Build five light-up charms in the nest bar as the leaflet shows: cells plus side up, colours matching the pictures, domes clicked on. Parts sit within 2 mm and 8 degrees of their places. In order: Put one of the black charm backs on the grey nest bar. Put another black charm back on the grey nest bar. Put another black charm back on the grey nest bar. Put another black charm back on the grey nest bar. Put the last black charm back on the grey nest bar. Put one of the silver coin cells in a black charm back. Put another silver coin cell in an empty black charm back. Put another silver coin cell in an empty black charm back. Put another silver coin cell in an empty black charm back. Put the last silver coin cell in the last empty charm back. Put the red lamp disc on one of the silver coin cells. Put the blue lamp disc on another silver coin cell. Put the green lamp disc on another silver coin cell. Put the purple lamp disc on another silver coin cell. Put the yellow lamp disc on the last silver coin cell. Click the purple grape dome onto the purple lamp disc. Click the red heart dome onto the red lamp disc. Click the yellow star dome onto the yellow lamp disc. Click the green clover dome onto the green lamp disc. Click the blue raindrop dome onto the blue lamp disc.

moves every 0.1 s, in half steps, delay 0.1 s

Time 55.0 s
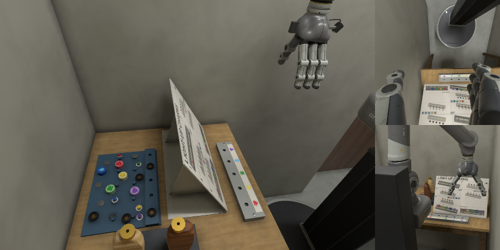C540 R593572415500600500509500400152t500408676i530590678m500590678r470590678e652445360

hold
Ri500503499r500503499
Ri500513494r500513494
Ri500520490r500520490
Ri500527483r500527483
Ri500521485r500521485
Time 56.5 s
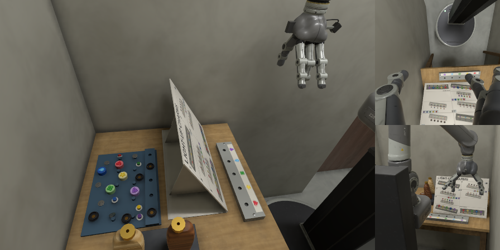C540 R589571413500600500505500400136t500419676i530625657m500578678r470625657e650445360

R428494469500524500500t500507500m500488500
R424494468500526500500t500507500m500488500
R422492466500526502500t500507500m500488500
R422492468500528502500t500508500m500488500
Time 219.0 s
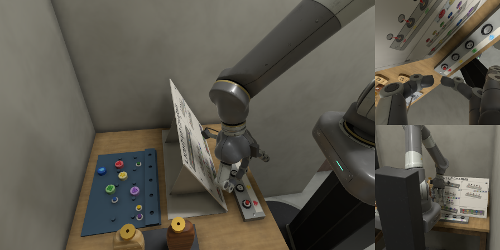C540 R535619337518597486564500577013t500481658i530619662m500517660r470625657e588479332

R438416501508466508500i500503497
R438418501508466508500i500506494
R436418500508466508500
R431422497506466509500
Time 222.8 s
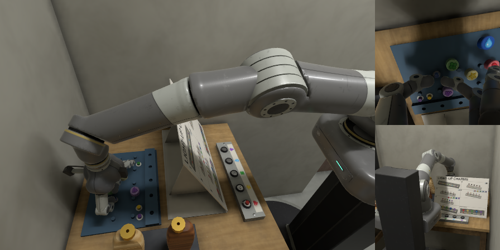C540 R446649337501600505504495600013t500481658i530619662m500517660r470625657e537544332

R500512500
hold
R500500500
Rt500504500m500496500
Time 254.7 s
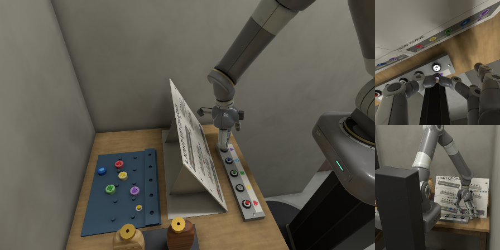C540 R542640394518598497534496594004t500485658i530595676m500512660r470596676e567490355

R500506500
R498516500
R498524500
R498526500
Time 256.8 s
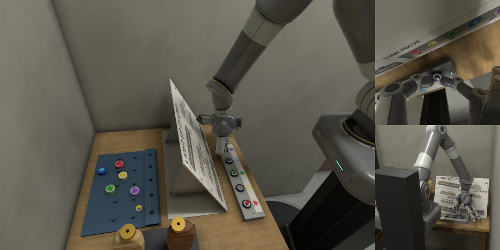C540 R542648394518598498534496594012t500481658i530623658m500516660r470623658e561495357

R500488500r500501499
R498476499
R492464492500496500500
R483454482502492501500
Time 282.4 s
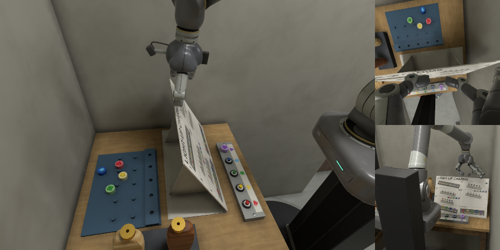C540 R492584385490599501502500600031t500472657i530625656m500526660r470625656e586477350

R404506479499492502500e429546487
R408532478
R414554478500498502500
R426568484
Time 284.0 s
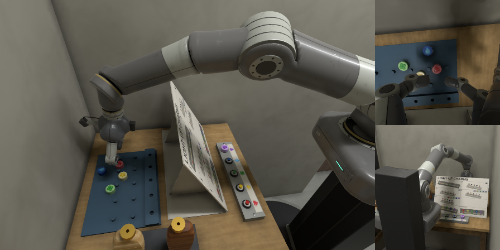C540 R441639373489599500497500600031t500472657i530625656m500526660r470625656e538533350

R498524499
R502514500
hold
hold
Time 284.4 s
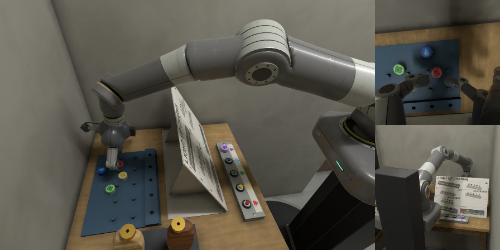C540 R440644373488599500498500600031t500472657i530625656m500526660r470625656e536536351

R500500500
hold
R500506500
R500514500
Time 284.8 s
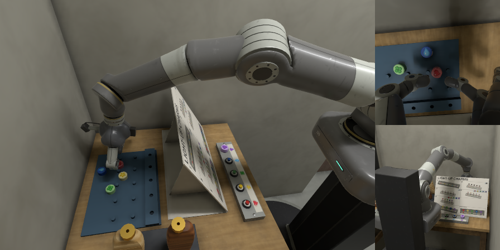C540 R440644373488599500497500600031t500472657i530625656m500526660r470625656e536536350

R500522500
R500524500
R500522502
R500520502
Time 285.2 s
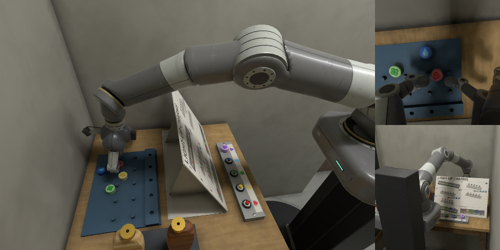C540 R440648373488599500497500600031t500472657i530625656m500526660r470625656e536539351

R500516500
R500510500
R500504500
hold
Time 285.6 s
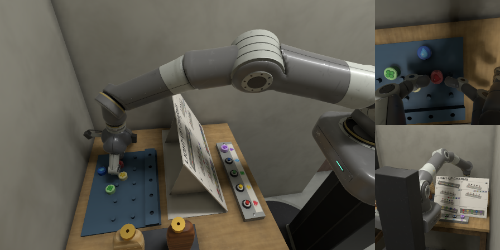C540 R440652373488599500497500600031t500472657i530625656m500526660r470625656e535541351

Rt500504500m500496500
Rt500505500m500495500
hold
Rt500503500m500495500
Rt500498500m500499500
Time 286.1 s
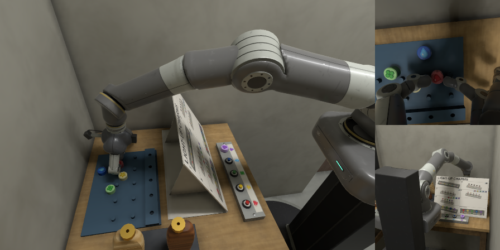C540 R440652373488599500497500600023t500475657i530625656m500522660r470625656e535541351

Rt500501499i500497503m500496498r500497502
Rt500503497i500493506m500493496r500493506
Rt500504498i500493506m500493497r500493506
Rt500505498i500492506m500492497r500492506
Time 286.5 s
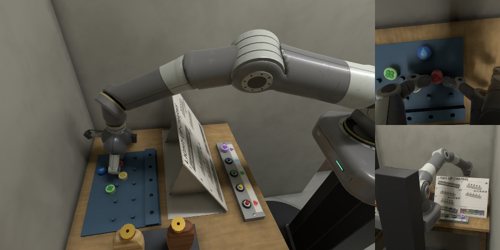C540 R440651373488599500497500600022t500475657i530623659m500520659r470622659e535541351

R500492500i500492506r500492506
R500484500t500506498i500492506m500491496r500492506
R500474500t500507498i500492505m500490496r500492505
R502468500t500507497i500492505m500489495r500492505
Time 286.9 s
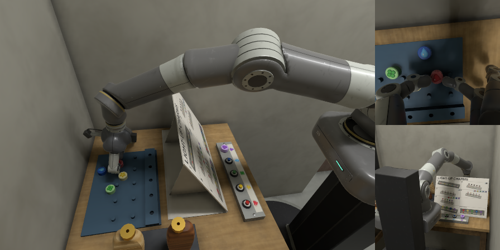C540 R440650373488599500497500600022t500475658i530613667m500520660r470612667e535540351

R500472500t500508497i500492505m500488495r500492505
R500480500t500508496i500492505r500492505
R500488500i500493503r500492504
hold
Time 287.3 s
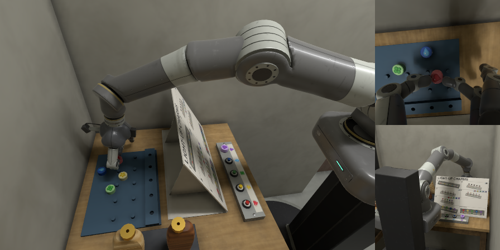C540 R440644373488599500498500600022t500475658i530603673m500520660r470602673e536536351

R500500500i500497501r500496501
Ri500497502r500497501
R500498500
R505486497
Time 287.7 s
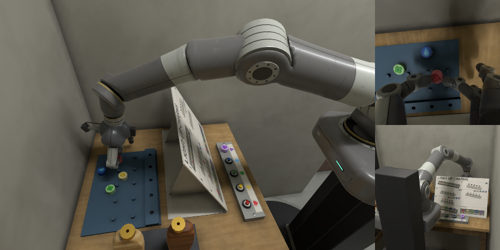C540 R440644373488599500497500600022t500475658i530597675m500520660r470595676e536536351

R511472493
R518454489
R525440485
R534424479
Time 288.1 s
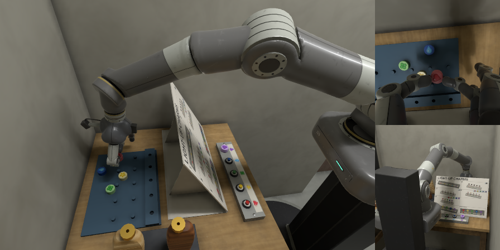C540 R442638372488599500497500600022t500475658i530595676m500520660r470595676e539530349

R539414476
R542408477
R544408479
R546408476
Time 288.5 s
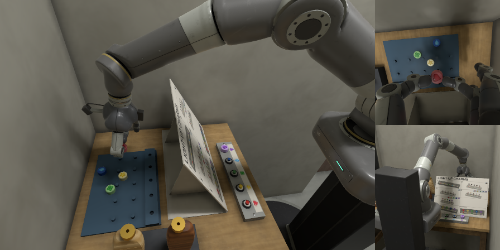C540 R452617366487599500498500600022t500475658i530595676m500520660r470595676e551508343

R549408475
R552410477
R556414476
R560418477500506498500
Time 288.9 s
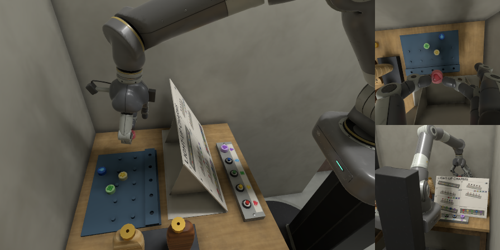C540 R462599361487599500497500600022t500475658i530595676m500520660r470595676e561497340

R566422475500512498500
R574432475501520498500
R582446475501526496500
R591470475499528496500
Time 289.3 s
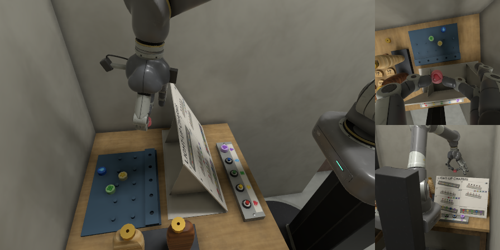C540 R479581355487599501509500600022t500475658i530595676m500520660r470595676e583481337

R597494476500530498500
R596520478501534498500
R592540479501536498500
R586556480500536498500
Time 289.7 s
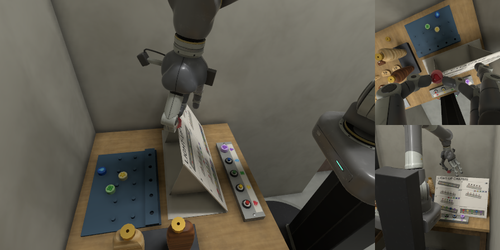C540 R497580350487599503530501595022t500475658i530595676m500520660r470595676e597474338

R582562483500534498500
R576568483500536498500
R572572482500536498500
R569576480500536500500e509502477
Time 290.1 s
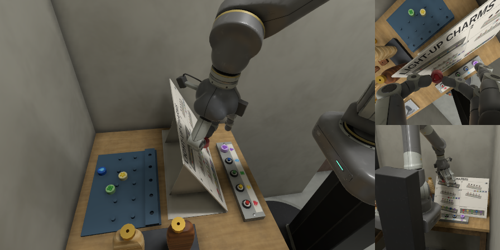C540 R516594346489599506555501583021t500475658i530595676m500520660r470595676e606471340

R568576483500534500500
R567578481500534500500
R565580481500534500500
R564580482500534500500
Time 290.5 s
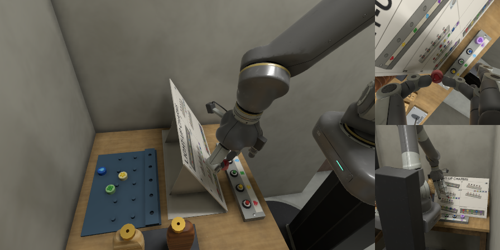C540 R531611341491599508576501565021t500475658i530595676m500520660r470595676e606472334

R564578482500532500500
R559576481500528500500
R553570482500524500500
R544560485500520500500
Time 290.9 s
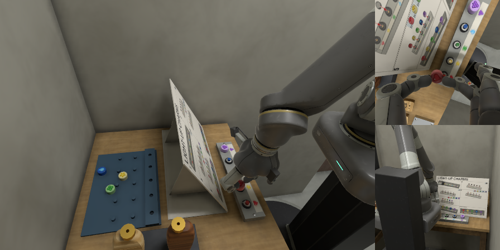C540 R545629337493599511590501544021t500475658i530595676m500520660r470595676e601477323

R532548488498514500500
R521538493498508500500
R510530498
R502524500
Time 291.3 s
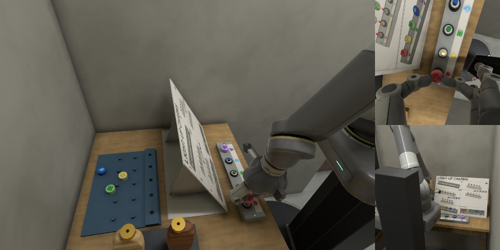C540 R552642334494599512594502533021t500475658i530595676m500520660r470595676e593483316

R500520500
R500516500
R500514500
R500512500
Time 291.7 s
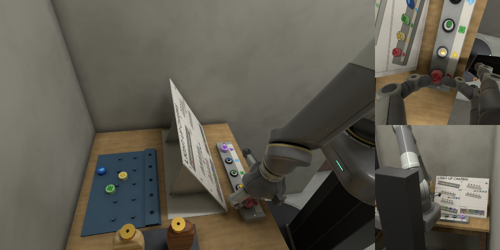C540 R552646334494599512594502533021t500475658i530595676m500520660r470595676e589485316

R500514500
R500518500500502498500
R500518500
R500510500
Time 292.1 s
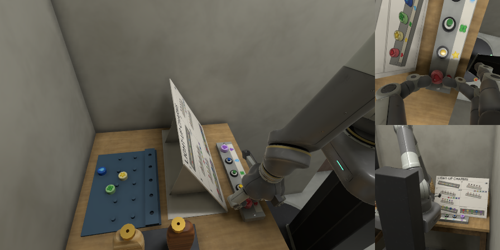C540 R552647334494599511595502533022t500475657i530595676m500521658r470595676e587486317

R500502500t500506499m500490498
R500500500t500502499m500496499
Rt500499499m500501499
Rt500498499m500502499
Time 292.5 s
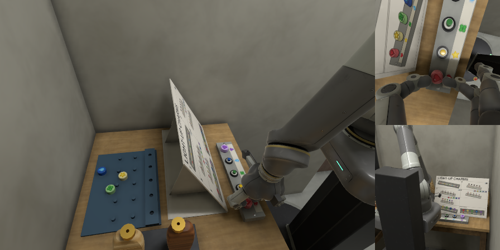C540 R553647334495599511595501533022t500475657i530595676m500520659r470595676e588485317

R500500500t500497500m500503500
hold
Ri500511494m500503501r500511494
R500498500t500499501i500517490m500503501r500520489
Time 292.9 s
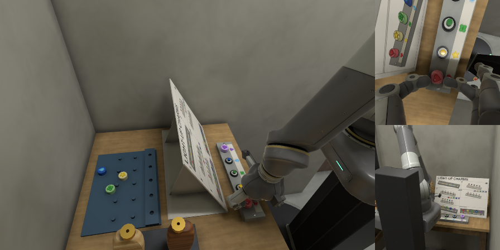C540 R553647334495599511595501533027t500473657i530595676m500523658r470595676e588486316

R500488500i500520487r500520488
R498478500500498500500i500516489m500502501r500517488
R489468505500492500500i500512491r500511491
R480458509500488500500i500508494r500508494
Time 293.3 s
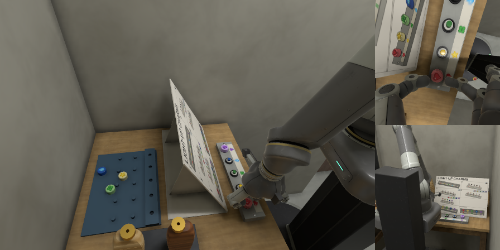C540 R552645334495599511594501533030t500472657i530616664m500525659r470616663e590484316

R466446513500482500500i500505496
R459434517500478498500
R453424520500474498500
R446418522500470498500e531470556
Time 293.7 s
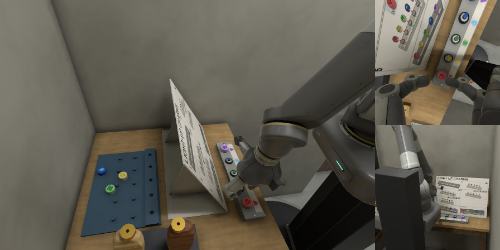C540 R546633337494599510589501546031t500472658i530625657m500526660r470625657e598478322

R443418520500468498500
R441418521500466498500
R439420520501464498500
R437422520501464498500r500500499
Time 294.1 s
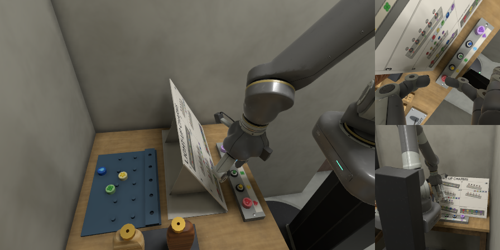C540 R533614341493600507575501567031t500472658i530625657m500526660r470624657e605472335

R436426518499466496500
R436430516499466496500r500502498
R432434515500464498500
R429440514500464498500
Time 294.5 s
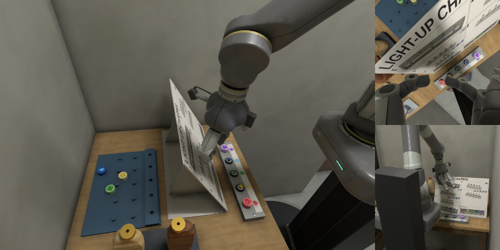C540 R519597346493600505554499584031t500472658i530625657m500526660r470621661e605471340

R425448515501466498500
R420456516501466498500
R415470515500464498500
R413484514500464498500
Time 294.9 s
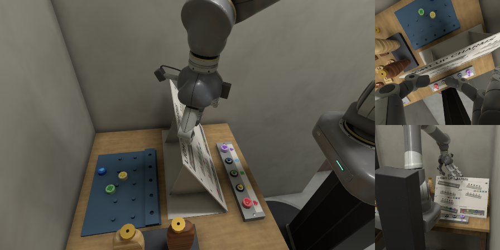C540 R503585349494600504529498596031t500472658i530625657m500526660r470623658e596474338

R411502514501466498500
R410518512500466498500
R414536511500464500500
R420552512500464500500
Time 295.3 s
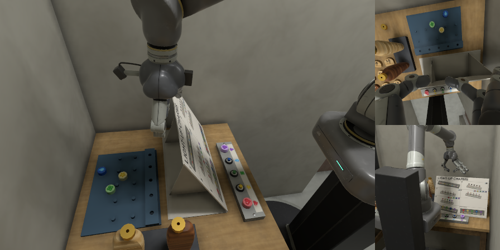C540 R481585353496600503498497600031t500472658i530625657m500526660r470623658e574487337

R431562511500466500500
R435572510500466502500
R439578511502464501500
R445584510502464501500
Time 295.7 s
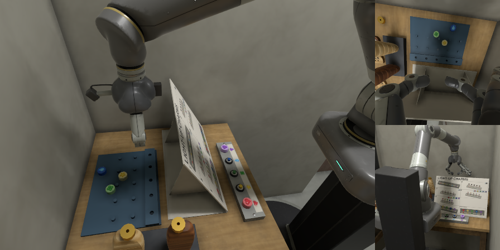C540 R467598355497600502474497596031t500472658i530625657m500526660r470623658e561497339

R449588509500466502500
R453592510500468502500
R457594511502468501500
R461592510502470501500
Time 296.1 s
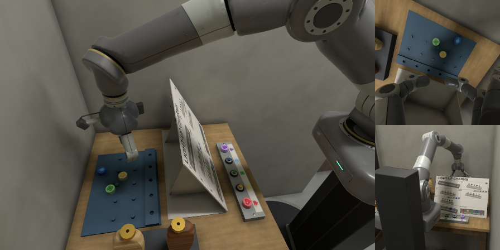C540 R454620358498600503446496584031t500472658i530625657m500526660r470623658e545517344

R467582508501474504500
R475572508501480504500
R483556506500486502500
R490542502500490502500
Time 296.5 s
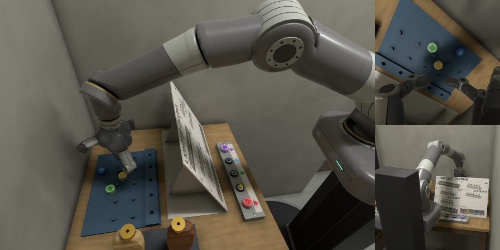C540 R448636360497600504432495573031t500472658i530625657m500526660r470623658e540527346

R496530501
R500524500
R500514500
R500506500
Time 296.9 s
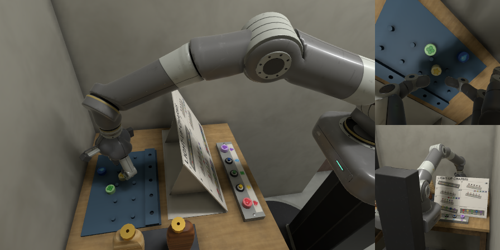C540 R446643360497600504429495570031t500472658i530625657m500526660r470623658e538533347

hold
hold
R500506498
R500514500500502500500
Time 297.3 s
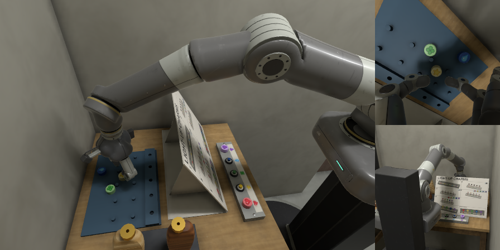C540 R446644360496600504429495570031t500472658i530625657m500526660r470623658e538533347

R498520500500504500500
R498522500500504500500
R500522502
R500520502
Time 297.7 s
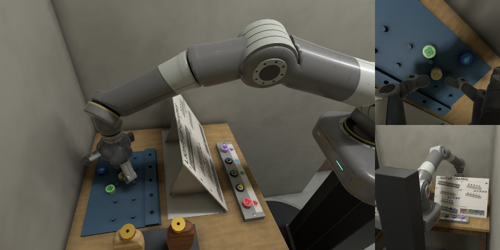C540 R446648360496600504431495572031t500472658i530625657m500526660r470623658e537536347

R500516500
R500510500
R500504500
hold
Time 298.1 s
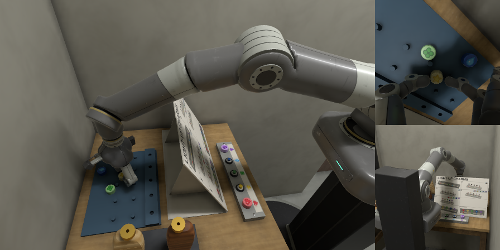C540 R446652360497600504431495572031t500472658i530625657m500526660r470623658e536538347

Rt500504500m500496500r500502498
R500500500t500505500m500495500
hold
Rt500503500m500495500r500502498
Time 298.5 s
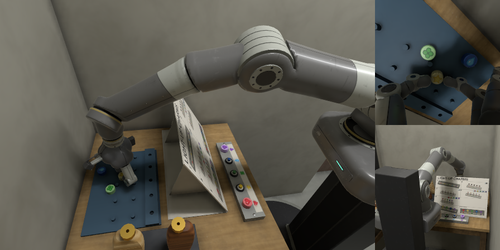C540 R446652360496600504431495572024t500475658i530625657m500522660r470623659e536538347

Rt500499500m500498500
Rt500501499i500498502m500495498r500500499
R500500500i500496504r500498501
R500494500t500503499i500495504m500495498r500498501
R500484500i500496504r500500499
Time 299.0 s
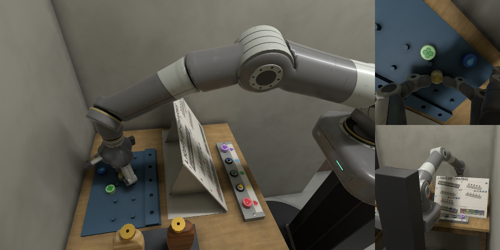C540 R446652360496600504431495572023t500475658i530623659m500521660r470618663e536538347

R500474500t500504498i500496503m500494498r500502499
R500468500t500505498i500495504r500502498
R500472500m500493497r500501499
R500480500t500506497m500491496r500498502
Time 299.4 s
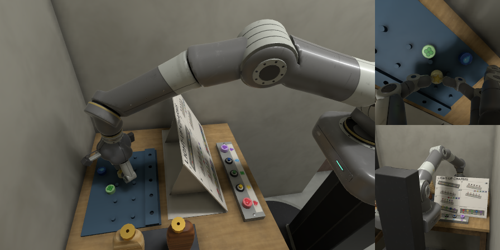C540 R446647360496600504431495572022t500475658i530614666m500521660r470615665e537535347

R500490500i500500499r500493505
R500496500t500507497i500499500m500490495r500495503
hold
Rt500508497i500501499m500488495r500503498
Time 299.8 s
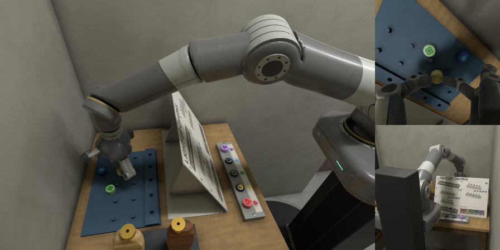C540 R446644360496600504431495572022t500475658i530609670m500521660r470607671e538533347

R500498500t500508496i500502498m500487494r500504498
R502486500500496500500
R505468497500492500500
R511450493500488500500i500505497r500498501
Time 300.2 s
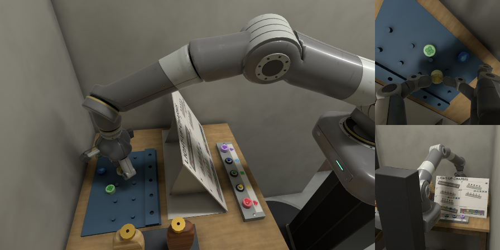C540 R446643360496600504430495571022t500476658i530604673m500521660r470608670e538532347

R516434492500482500500
R525418492500474500500i500504497r500496502
R531406490500470498500r500496502
R539402490500468498500r500496502
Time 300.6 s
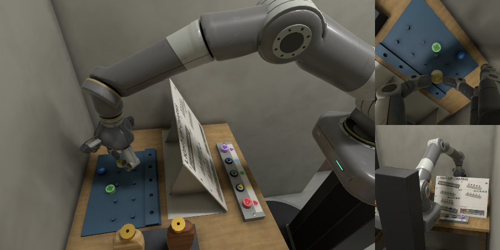C540 R450628359495600503420494560022t500476658i530607671m500521660r470606671e543520347

R545404491500466498500i500496502r500495502
R551408491500466498500
R558412494500464498500i500494503r500495502
R563418495501464498500i500495503r500495502
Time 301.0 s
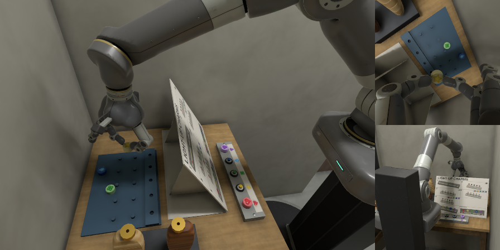C540 R459607356494600502408494538022t500476658i530604672m500521660r470599674e555502348

R567422495501464498500
R571430496500464498500i500496502
R576436497499464496500i500499500
R580444498501464496500
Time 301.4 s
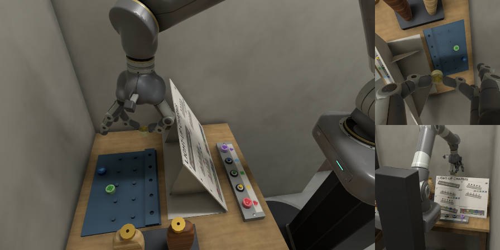C540 R474590355493600500401493510022t500476658i530599675m500521660r470595676e571486350

R584452497501464498500i500498500
R589462500500464498500
R593472499499464496500i500497501
R593486499499464496500
